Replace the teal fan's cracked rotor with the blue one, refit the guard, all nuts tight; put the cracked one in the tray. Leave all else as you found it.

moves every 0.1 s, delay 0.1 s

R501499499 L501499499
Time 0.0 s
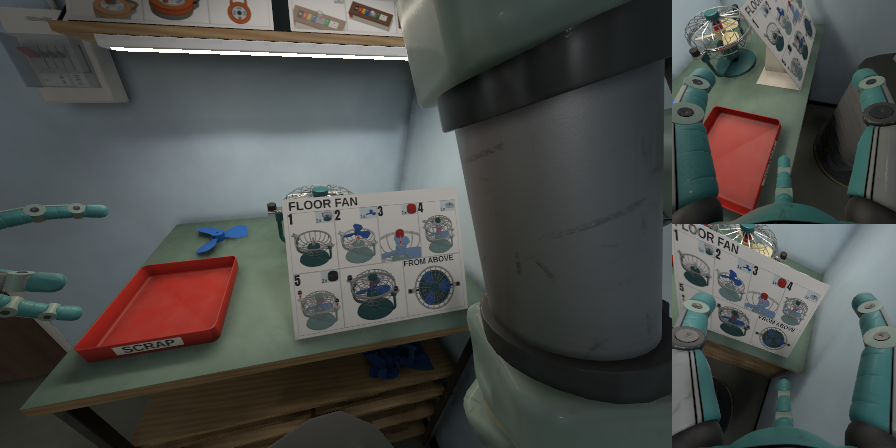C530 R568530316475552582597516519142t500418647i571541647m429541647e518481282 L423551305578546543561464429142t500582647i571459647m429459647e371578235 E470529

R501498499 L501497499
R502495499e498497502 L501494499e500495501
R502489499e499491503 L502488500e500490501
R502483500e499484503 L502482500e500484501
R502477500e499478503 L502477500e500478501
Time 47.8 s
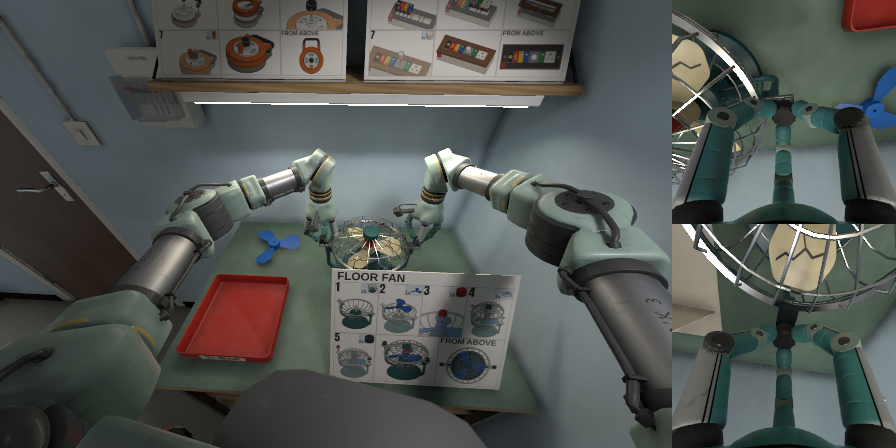C541 R570628373500600500536500593019t500483645i515509645m485509645e587556305 L495629377500600500414500449019t500518645i516491645m485491645e440575332 E513541

L500498498500452500500t500472482i467518473m532521473
Li468517474m531520474
L500496498501488500500i467518474m532521473
L501494498t500477487i472515480m527518479
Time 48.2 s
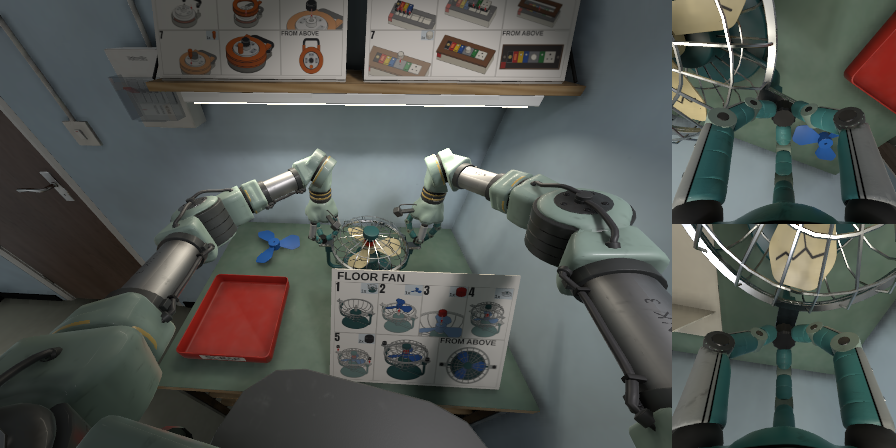C541 R570628373500600500536500593019t500483645i515509645m485509645e587557305 L495629377500600500449500414019t500517645i515491644m485491645e440577332 E513541

Lt500480489i476513484m524517483
L500495499500500500500
Li475513483
hold
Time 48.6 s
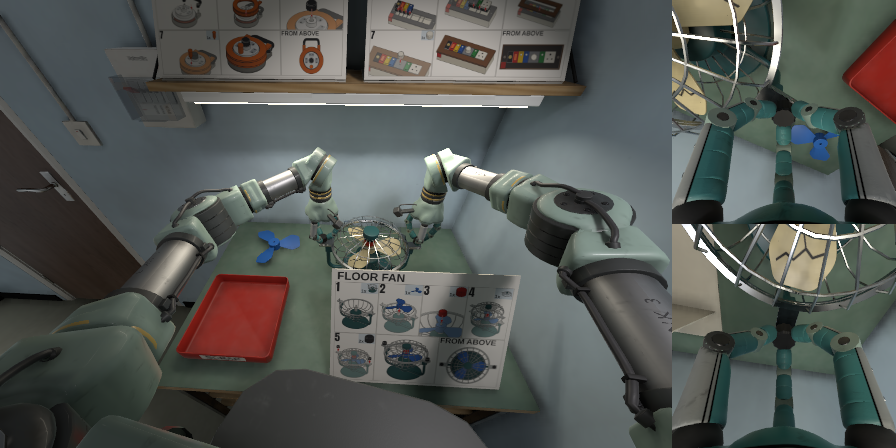C541 R570628373500600500536500593019t500483645i515509645m485509645e587557305 L495628377500600500451500413019t500518645i515491644m485491645e440576332 E513541

hold
hold
Re492499502
Re491495502
Re489490503 Le506503500
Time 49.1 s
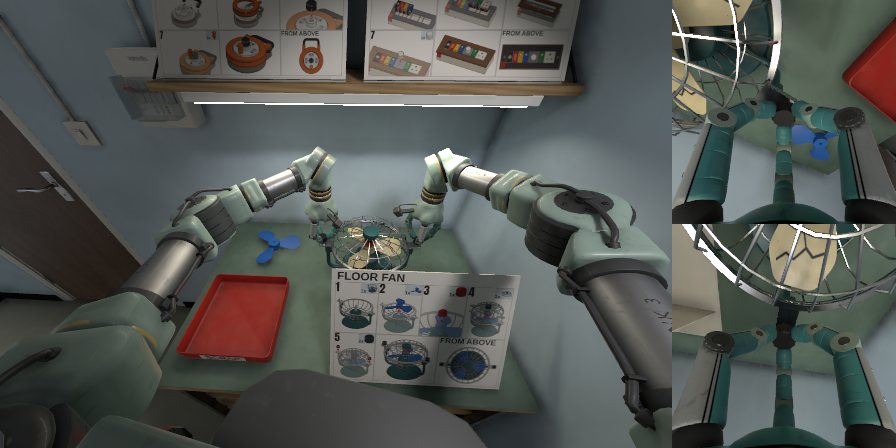C541 R570628373500600499536500593019t500483645i515509645m485509645e587555305 L495628377500600500451500413019t500518645i515491644m485491645e440576332 E513541

Rt500523487i471483478m530482477e487489503
Re486489503
Re485490503 Li478514485m524515483
Re484490503
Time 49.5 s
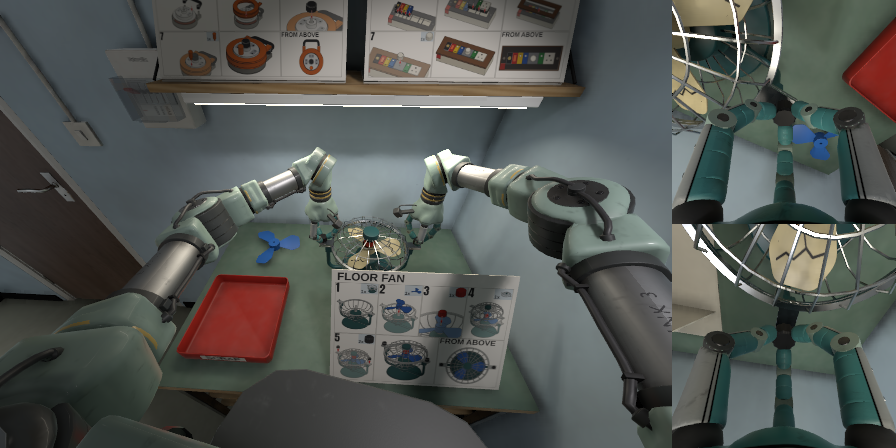C541 R570628373500600500536500593019t500483645i515509645m485509645e584551306 L495628377500600500451500413019t500517645i514490644m483493645e440577332 E513541

Re483492504 Lt500481490i479515486m525514483
Re484493503
hold
Lt500481490i480515486m525513483
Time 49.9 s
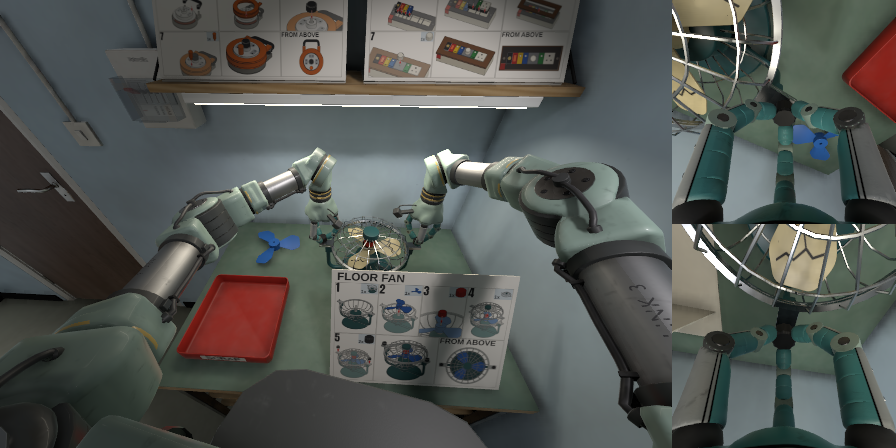C541 R570628373500600500536500593019t500483645i515509645m485508645e581547306 L495629377500600500451500413019t500518645i514490644m484493645e440578332 E513541

hold
R501499497 L501499498t500482491i481514487m524512484
hold
hold
